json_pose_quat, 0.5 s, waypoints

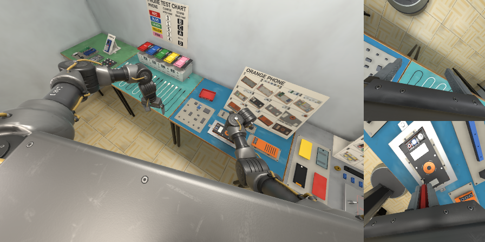R 533 -213 97, 0 0 -100, 77 -64 0, 16. L 533 314 169, 0 0 -100, 0 100 0, 110. Base. Camera 116 18 841, 50 13 -86, 26 -97 0
{"right": {"position": [0.533, -0.213, 0.097], "rotation": [0.000, 0.905, 0.426, -0.001], "gripper": 0.016}, "left": {"position": [0.533, 0.314, 0.169], "rotation": [0.000, 0.000, -1.000, 0.000], "gripper": 0.110}, "base": [0.000, 0.000, 0.000]}

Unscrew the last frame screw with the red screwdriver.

{"right": {"position": [0.532, -0.212, 0.094], "rotation": [0.001, 0.999, 0.036, 0.002], "gripper": 0.000}}
